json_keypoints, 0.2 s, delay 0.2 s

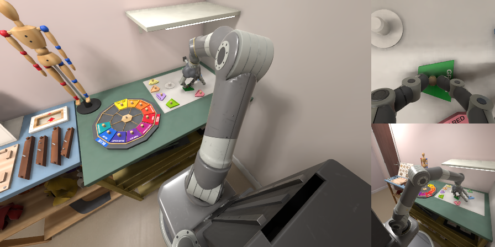R 626 -280 40, 31 1 -95, -6 -100 -3, 11, tips 0 -19 176, 30 118 162, 0 15 178, -30 117 163. Base. Camera 4 118 556, 52 -32 -79, -52 -85 0
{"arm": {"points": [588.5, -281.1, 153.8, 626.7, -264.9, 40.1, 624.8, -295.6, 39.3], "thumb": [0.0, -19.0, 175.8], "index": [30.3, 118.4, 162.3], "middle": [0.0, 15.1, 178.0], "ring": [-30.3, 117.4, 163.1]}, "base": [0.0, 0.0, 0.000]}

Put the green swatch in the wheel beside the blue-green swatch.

{"arm": {"points": [588.0, -280.7, 157.6, 625.6, -269.7, 43.7, 624.4, -289.6, 43.2], "thumb": [0.0, -15.7, 174.5], "index": [30.3, 109.5, 168.3], "middle": [0.0, 9.8, 176.4], "ring": [-30.3, 109.4, 168.1]}}
